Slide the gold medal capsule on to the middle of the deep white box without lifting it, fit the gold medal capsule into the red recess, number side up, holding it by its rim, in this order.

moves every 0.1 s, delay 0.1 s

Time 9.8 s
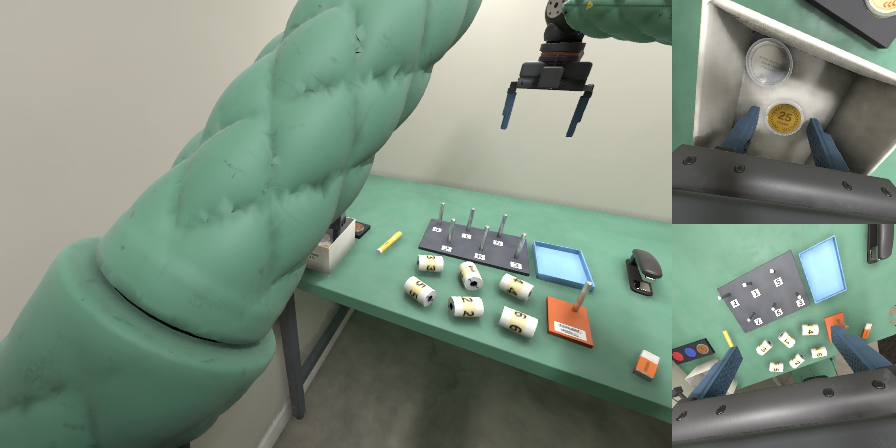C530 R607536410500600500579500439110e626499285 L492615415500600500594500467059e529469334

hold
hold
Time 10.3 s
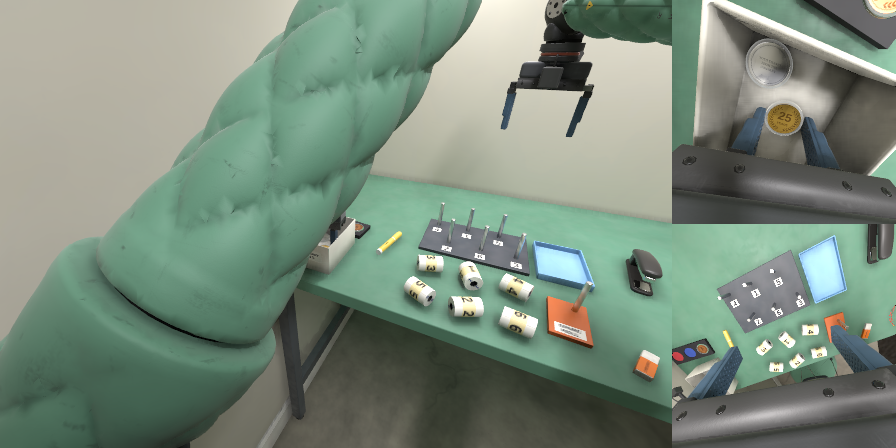C530 R607536410500600500579500439110e626499285 L492615415500600500594500467045e529469334

L500477498500484500500e515506491
L500468498500482500500e517505486
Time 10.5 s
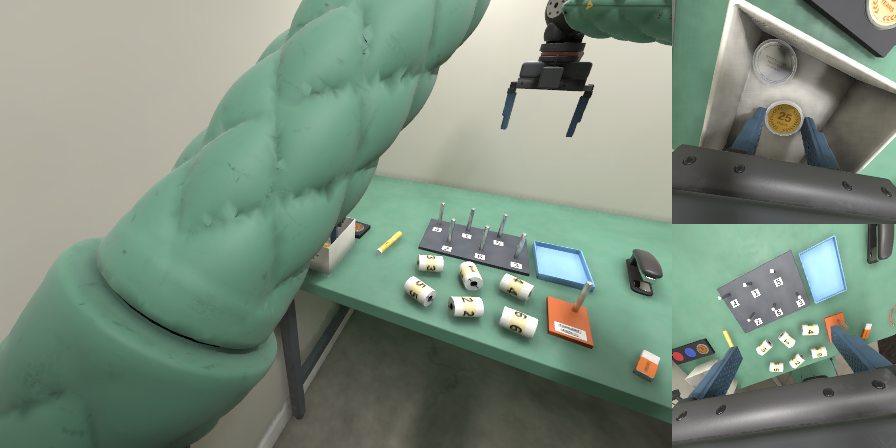C530 R607536410500600500579500439110e626499285 L492612415500600500597500477045e531469332

L500460499500481500500e518504482
L500458502500480500500e517505484
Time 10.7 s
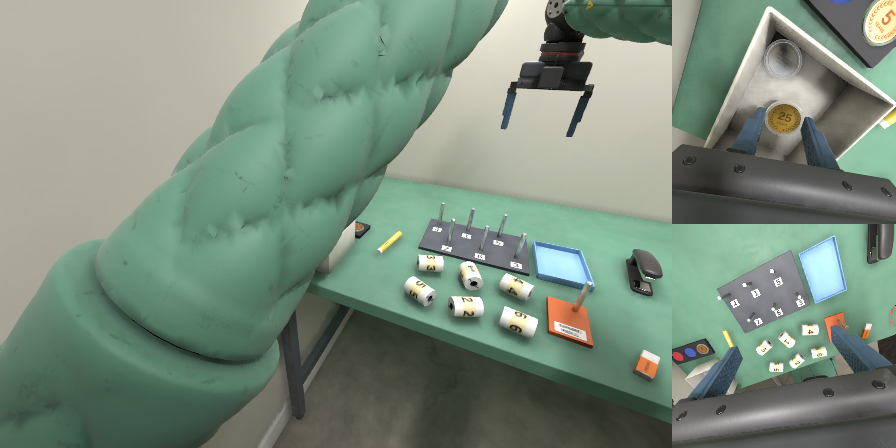C530 R607536410500600500579500439110e626498285 L492605415500600500600500490045e533468328

L500461512500480500500e514509494
L501468523500481500500e511515507
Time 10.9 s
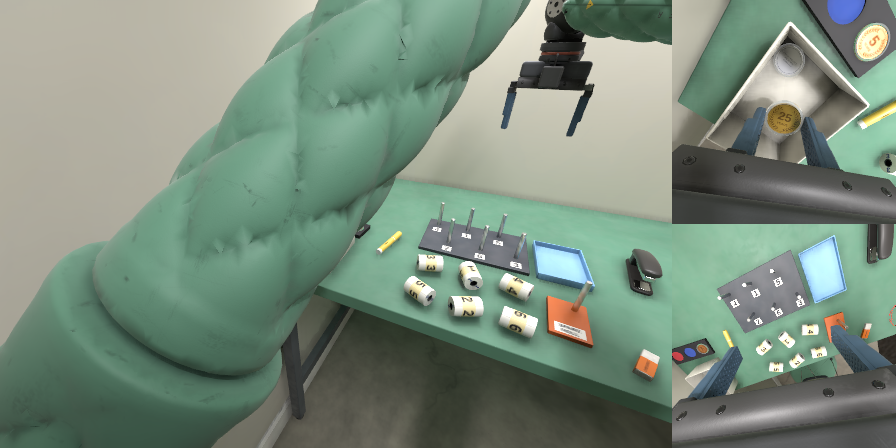C530 R607535410500600500579500439110e626498286 L492596416500600501600500505045e536467323

L500480534499480500500e508522521
L500491540500480500500e506527530
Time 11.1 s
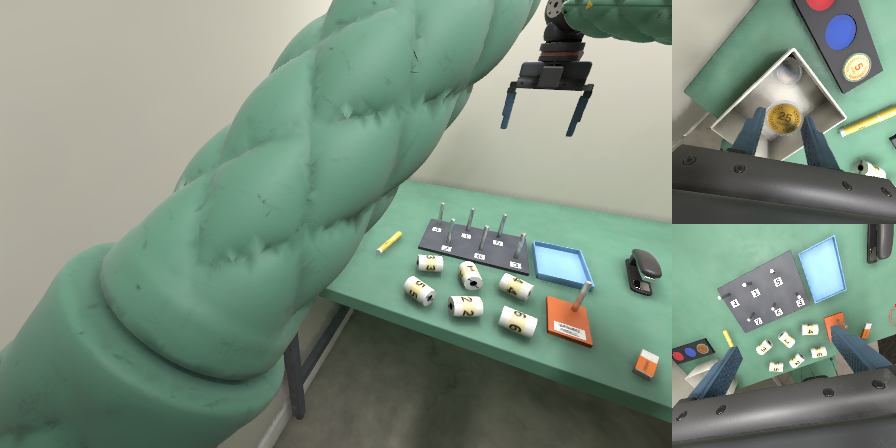C530 R607535410500600500579500439110e626499286 L492590422500600500598500519045e538469323

L500496543500481500500e503529534
L500497542501481500500e501530535
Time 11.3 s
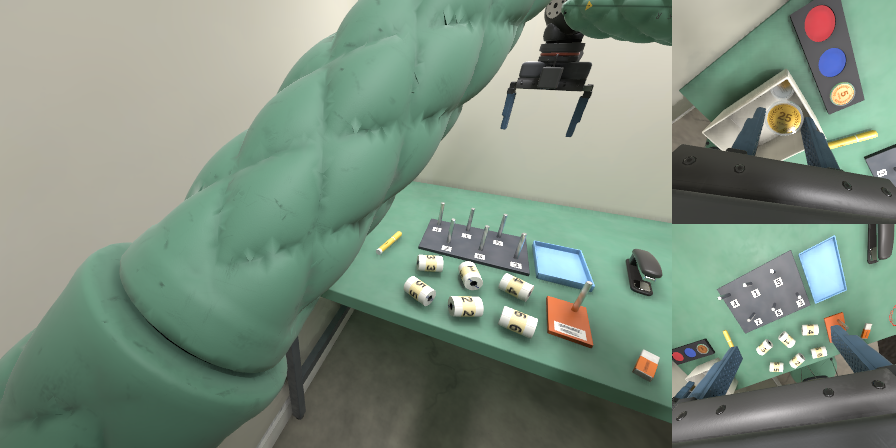C530 R607536410500600500579500439110e626499286 L492589431500600499594500534045e539473327

L501499542501481500500e499531535
L501500541501480500500e498532535
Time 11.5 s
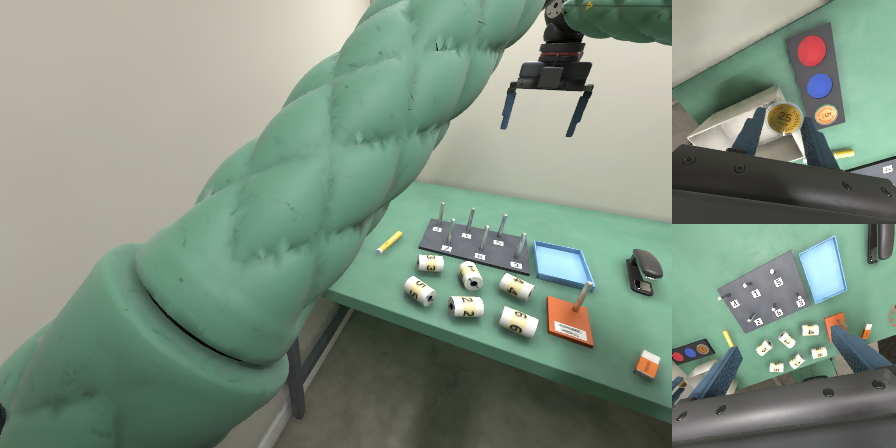C530 R607536410500600500579500439110e626499285 L492589440500600499588500547045e539478333

L500501536501480500500e498532532
L500503530501481500500e499530528
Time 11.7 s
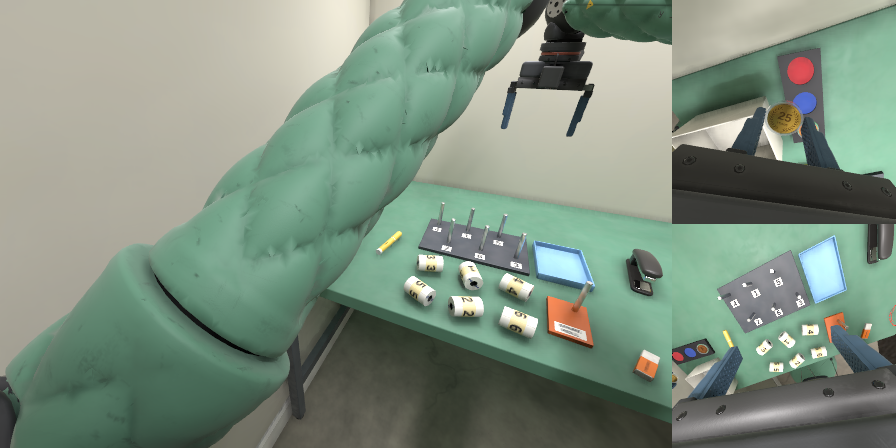C530 R607536410500600500579500439110e626498285 L492590449500600499581501559045e538483340

L500503520501484500500e500525521
L501502511501487500500
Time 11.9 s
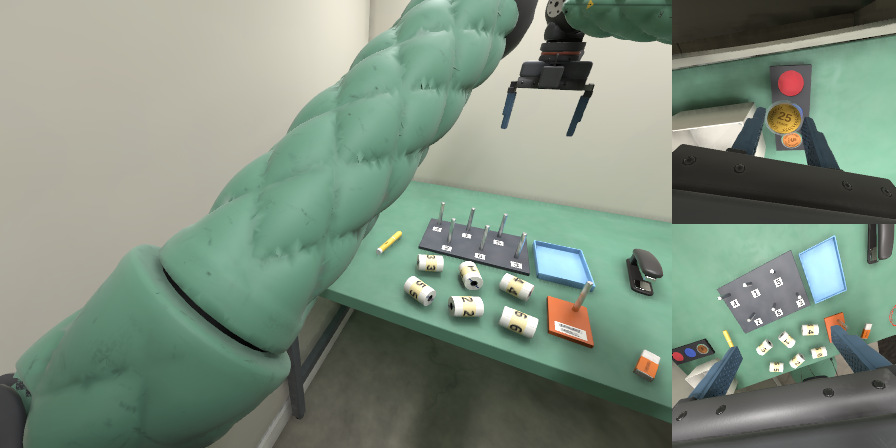C530 R607536410500600500579500439110e626498285 L492591455500600500572501569045e537488344

L500500504501492500500
hold
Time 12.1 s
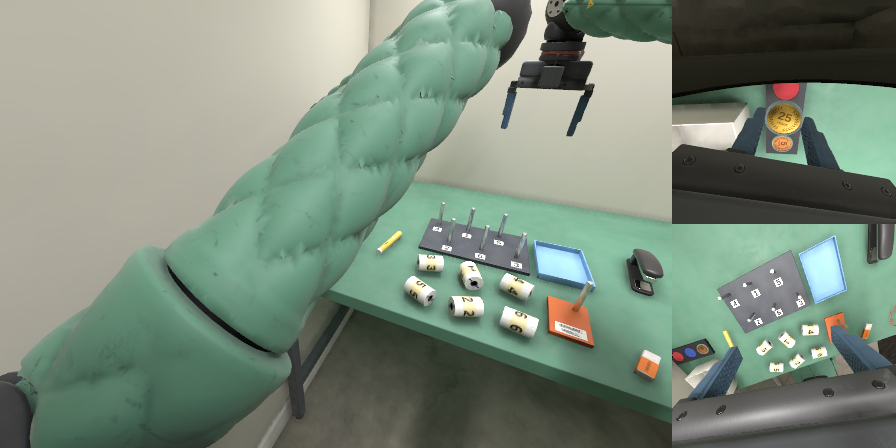C530 R607535410500600500579500439110e627498285 L492592457500600500566500575045e538490346

hold
hold
